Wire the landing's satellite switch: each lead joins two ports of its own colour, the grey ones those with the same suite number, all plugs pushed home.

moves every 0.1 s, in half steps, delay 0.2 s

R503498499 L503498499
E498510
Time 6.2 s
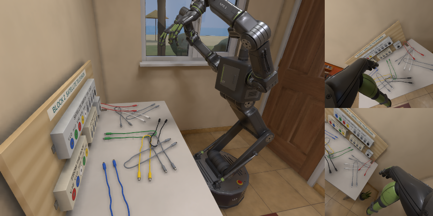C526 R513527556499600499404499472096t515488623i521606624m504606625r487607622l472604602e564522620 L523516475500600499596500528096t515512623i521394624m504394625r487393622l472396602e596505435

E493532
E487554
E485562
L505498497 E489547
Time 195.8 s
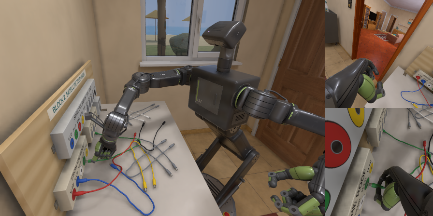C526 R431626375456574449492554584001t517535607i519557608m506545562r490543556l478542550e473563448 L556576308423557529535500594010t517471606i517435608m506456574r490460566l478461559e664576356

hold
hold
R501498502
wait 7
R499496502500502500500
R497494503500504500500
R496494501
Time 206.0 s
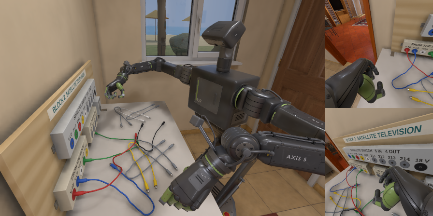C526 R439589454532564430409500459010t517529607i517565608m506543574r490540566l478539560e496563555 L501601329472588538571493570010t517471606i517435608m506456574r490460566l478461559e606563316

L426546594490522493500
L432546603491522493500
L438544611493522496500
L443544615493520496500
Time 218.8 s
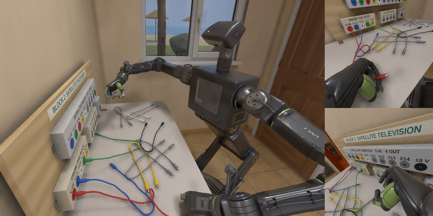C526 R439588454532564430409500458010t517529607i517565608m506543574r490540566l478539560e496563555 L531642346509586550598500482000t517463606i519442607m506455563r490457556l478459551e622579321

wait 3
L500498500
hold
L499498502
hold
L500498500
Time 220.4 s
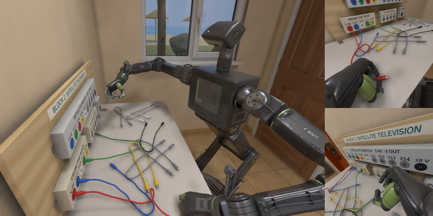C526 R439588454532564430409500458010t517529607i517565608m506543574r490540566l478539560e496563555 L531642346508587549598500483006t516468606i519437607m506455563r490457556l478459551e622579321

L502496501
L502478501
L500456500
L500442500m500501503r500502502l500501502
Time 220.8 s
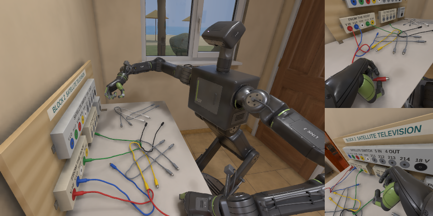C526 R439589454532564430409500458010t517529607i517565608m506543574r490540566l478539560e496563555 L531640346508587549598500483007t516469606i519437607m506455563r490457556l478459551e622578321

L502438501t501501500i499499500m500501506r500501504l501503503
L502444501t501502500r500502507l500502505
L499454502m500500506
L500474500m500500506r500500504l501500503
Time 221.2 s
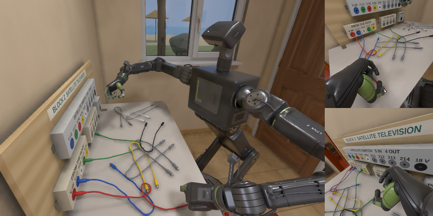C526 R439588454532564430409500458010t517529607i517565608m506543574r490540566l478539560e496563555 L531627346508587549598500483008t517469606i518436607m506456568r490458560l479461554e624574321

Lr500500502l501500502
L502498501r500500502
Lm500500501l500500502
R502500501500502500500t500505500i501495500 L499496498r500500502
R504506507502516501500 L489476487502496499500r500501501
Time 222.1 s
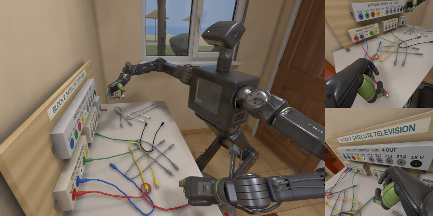C526 R440590456521566428404501473003t517534607i519560608m506543574r490540566l478539560e501565558 L527617342507585551599500486009t517470606i518436607m506456574r490460566l479461559e622573320

R514516523508554500500t500502498i500495498m500500499r500500499l500500499 L462420452506486500500
R512516522508554500500t500501500i500499500m499500500r500499500l501500500 L468432460506490500500
R511516522509556498500t501503498i501496498m500500499r500500499l501500499 L477450471504492499500
R511518522509556498500t500500501i500502501m500500501r500500501l501500500 L488474484
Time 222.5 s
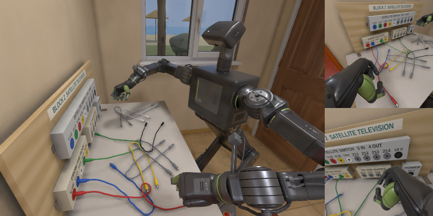C526 R442595461488571431402500518000t517536606i519557607m506543574r490540565l478539559e504566560 L518597330502582557600500497009t517470606i518436607m506456574r490460566l479461559e612575318

R512518522509556498500
R511516522507552496500e442476461
R504510514505532497500e461480470 L501498502e502492499
Le502504501
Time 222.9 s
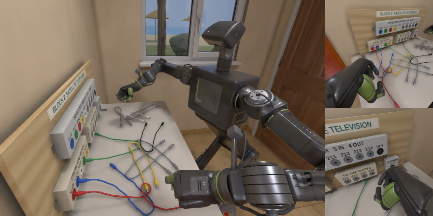C526 R444599466466575443414500552000t518536606i519558608m506543575r490540566l479539559e495563554 L516594328501582557600500499009t517470606i518436607m506456574r490460566l479461559e610575317

R499500502501502498500
hold
hold
hold
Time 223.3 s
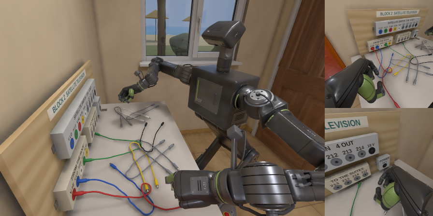C526 R443600467461576447420500560000t518536606i519558608m506543575r490540566l479539559e493562552 L516594328501582557600500499009t517470606i518436607m506456574r490460566l479461559e610575317

hold
hold
R502500499
hold
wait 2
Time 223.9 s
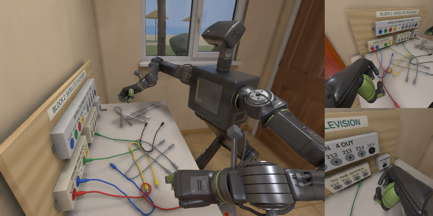C526 R444600467461576447420501560000t518536606i519558608m506543575r490540566l479539559e492562552 L516594328501582557600500499009t517470606i518436607m506456574r490460566l479461559e610575317

L490504522500486500500t500495500i500504500
L475510545500472500500
L466516563498462499500i500504500
L459518574496456499500i500503500
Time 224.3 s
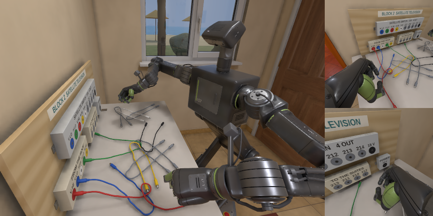C526 R444600467461576447420501560000t518536606i519558608m506543575r490540566l479539559e492562552 L513596333495582557600499509005t517467606i518438607m506456574r490460566l479461559e612575318

L455518581496452499500t500499500
L455518581498450499500t500500499i500502499
R500498500 L452520582498450499500t500499500i500501500
L450520582498448499500t501497498i501505498m500500499r500500499
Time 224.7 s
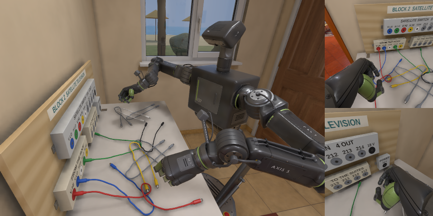C526 R444600467461576447420501560000t518536606i519558608m506543575r490540566l479539559e492562552 L503600350477584550591499542001t517465606i518441607m506456574r490460566l479461559e609576317

L450518582498446499500t500500501i500500501m500500501r500500501
L450518582498446499500m500500501r500500501
L448518581496446499500t500501501e333546547
L448518581496448499500e331534569
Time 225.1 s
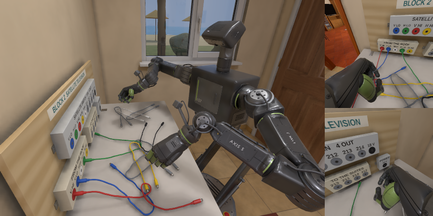C526 R443600467461576448420501560000t518536606i519558608m506543575r490540566l479539559e492561552 L491605368461584537568499574000t518464606i519442608m506457574r490460566l479461559e583588320

L450518584499448498500e340530590
L452520584499448498500r500500499e354510600
L457516579499454498500e371442582
L465512567499460498500e392388565
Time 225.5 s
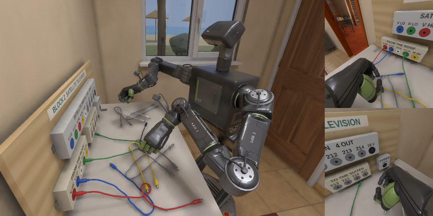C526 R443600467461576448420501560000t518536606i519558608m506543575r490540566l479539559e492561552 L479609386451585518534499594001t518464606i518441608m506456575r490460567l479461559e548593338

L470510554499464498500e415394566
L474510547501468498500e434424573
L483506533502478499500e460458555
L494500513502490501500e485486523
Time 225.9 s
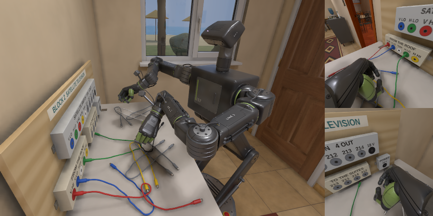C526 R443600467461576447420501560000t518536606i519558608m506543575r490540566l479539559e492562552 L472613399450586503507500600001t518465606i518441608m506456575r490460566l479461559e528572353

Le496496507
hold
L502498499
B500500496
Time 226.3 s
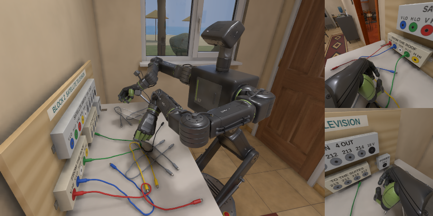C526 R443600467462576447420501560000t518536606i519558608m506543575r490540566l479539559e492561552 L471613400450586501502500600001t518465606i518441608m506456575r490460566l479461559e526570356

L502498501 B500501483
B500501466
B501502451
B501502441
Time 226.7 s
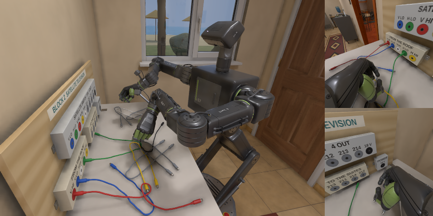C526 R445600474459576450423501564000t518536606i519558608m506543575r490540566l479539559e498562556 L468613406450586504508499600001t518465606i518441608m506456575r490460566l479461559e522570359

B501502437
B501502439
B501502447
B500502459
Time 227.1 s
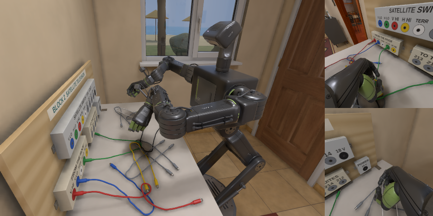C526 R452600497450576458436501577000t518536606i519558608m506543575r490540566l479539559e519562568 L463613426451586514526500597001t518465606i518441608m506456575r490460566l479461559e506570369

B500501475
B500500490
hold
hold
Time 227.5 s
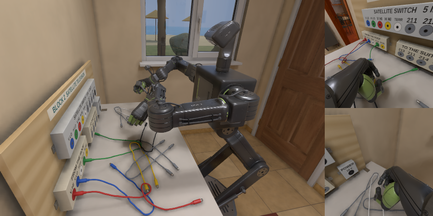C526 R457600507447576462443501582000t518536606i519558608m506543575r490540566l479539559e530562572 L461613435453586518534500594001t518465606i518441608m506456575r490460566l479461559e500570375

hold
hold
L478502499
L450506503
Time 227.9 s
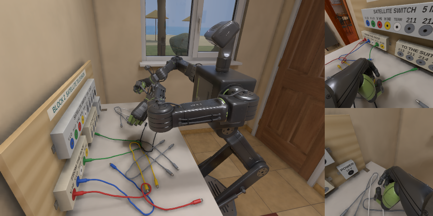C526 R457600507447576462443501582000t518536606i519558608m506543575r490540566l479539559e530562572 L461613435453586518534500594001t518465606i518441608m506456575r490460566l479461559e500570375

L428510504
L416512504e495494526
L422512504500500500500
L434510501
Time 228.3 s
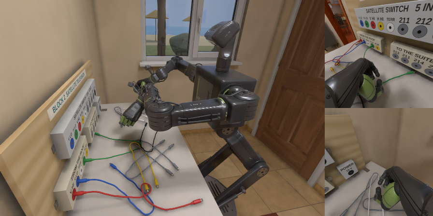C526 R457600507447576462443501582000t518536606i519558608m506543575r490540566l479539559e530562572 L446616436453587517534500594001t518465606i518441608m506456575r490460566l479461559e499570379

L454510500
L470510502500500502500
L480510501e501522516
L482516501e503528514
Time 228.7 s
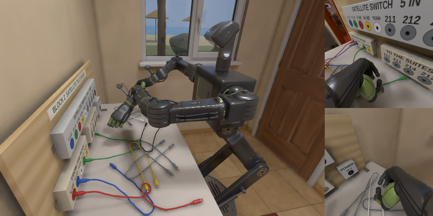C526 R457600507447576462443501582000t518536606i519558608m506543575r490540566l479539559e530562572 L435619437453587517534500594001t518465606i518441608m506456575r490460566l479461559e499571384

L476534499
L470548500
L474550499
L480542501e507538524
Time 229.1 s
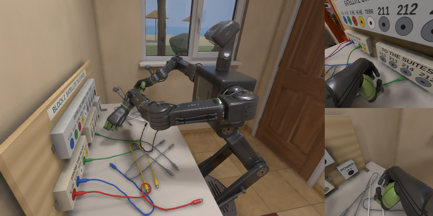C526 R457600507447576462443501582000t518536606i519558608m506543575r490540566l479539559e530561572 L429626437453587517534500594001t518465606i518441608m506456575r490460566l479461559e500577388

L490524499e505532518
L500506498500500500500e501510510
hold
hold
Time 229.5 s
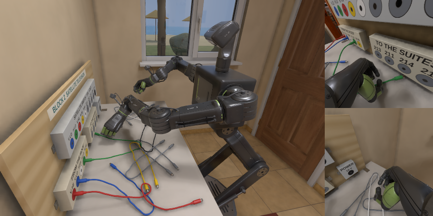C526 R457600507447576462443501582000t518536606i519558608m506543575r490540566l479539559e530562572 L426632438453587517534500594001t518465606i518441608m506456575r490460566l479461559e501583390

hold
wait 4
L504514498t500496500i501505500
L504532500
L502534502i501505500
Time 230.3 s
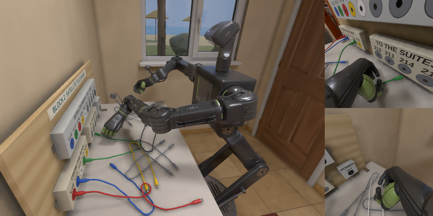C526 R457600507447576462443501582000t518536606i519558608m506543575r490540566l479539559e530562572 L426632438453587517534500594001t518465606i518441608m506456575r490460566l479461559e501583390

L502528502t500497500i500504499
L504524500t500497500e507526512
L506520500t500497500e507526510
L522510505t500500499e504518502
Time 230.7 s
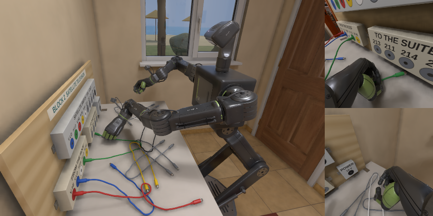C526 R457600507447576462443501582000t518536606i519558608m506543575r490540566l479539559e530562572 L426640438453587517534500594000t518460606i519447608m506456575r490460566l479461559e502588392

L541504510t500498498i500504499m500500498r500500499l500499499
L551504513t501495497i501506497m500500497r500500497l501500497
L555504515t501494497i501506497m500500497
L555504515m500500497r500500497l501499497
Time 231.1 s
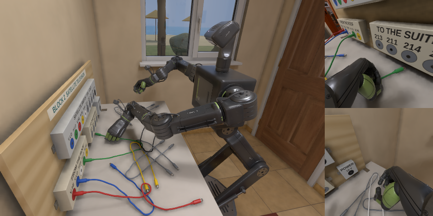C526 R457600507447576462443501582000t518536606i519558608m506543575r490540566l479539559e530562572 L431642439452586517534500594000t518460606i519448607m506456573r490460565l478461559e503591390

L555502515m500500497r500500497l501499498
L551496513m500500497l500500498e502506500
L543486512r500500498l500500498e498496502
L524460505t500499498i500501498m499500500r500499500l501500500e492482500
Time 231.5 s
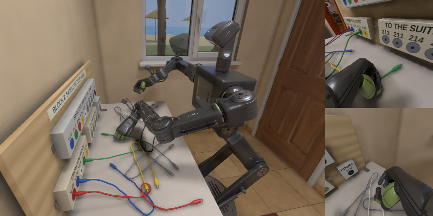C526 R457600507447576462443501582000t518536606i519558608m506543575r490540566l479539559e530562572 L442641443453586517534500594000t518460606i519448607m507456570r490460561l479460555e504594389

L510440499t500506500i499492500m500500502r500500502l500500503
L504438498t500511502i498487501m500500502
L502446500t500511503i498488502m500500502r500500502
L502470500t500507501i499493501m500500502r500500502l500500502
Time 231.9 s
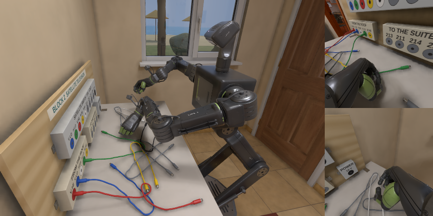C526 R457600507447576462443501582000t518536606i519558608m506543575r490540566l479539559e530562572 L446632444453586517534500594000t518462605i519446606m506456570r490460562l479460556e502589388

L502488500m500500502r500500502
Lm500500502r500500502l500500502
Lm500500502r500500502
R502496498500498500500t500494500i499506500 L498498500m500500502
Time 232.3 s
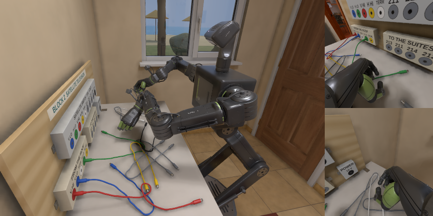C526 R457600507447576462443501582000t518536606i519558608m506543575r490540566l479539559e530562572 L446627444453587517534500594009t518471607i518436608m506456572r490460564l479461558e502587388

R498492492498486502500 L480492505500502500500
R491488486496470504500t500494500 L461484512500508500500
R485484485496458504500 L441480519500512500500e492472530
R483480481494450504500t500499500 L429484524500514502500e494470534
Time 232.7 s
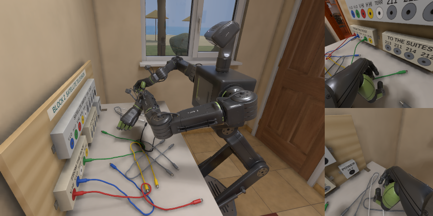C526 R456599505449575458437501577007t518531606i518563608m506543575r490540566l479539559e534563573 L443626445453587518535500594009t518471607i518436608m506457574r490460566l479461559e501586390

R483478479492446506500 L431504522500516502500
R481476479492444506500 L439524519500516500500
R481476479492444504500 L459534512500514500500
R481476477490444505500 L478536505502510502500
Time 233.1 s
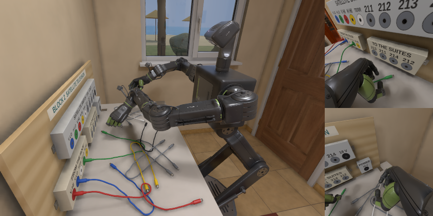C526 R453596501467572439412501548009t518529606i518564608m506543575r490540566l479539559e542566575 L428626451456587522545500589009t518471607i518436608m506457574r490460566l479461559e501582398

R483476477490446503500 L492524500
R483476481492450502500
R485480483492458502500
R491486486494468502500
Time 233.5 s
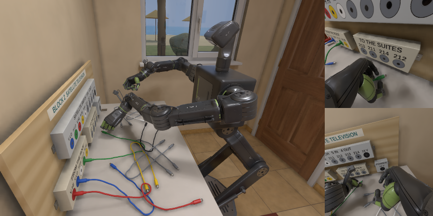C526 R449591496494567426400501509009t518529606i518564608m506543575r490540566l479539559e537564574 L423632452457586526550500586009t518471607i518436608m506457574r490460566l479461559e502585399

R497490490498482502500
hold
hold
hold
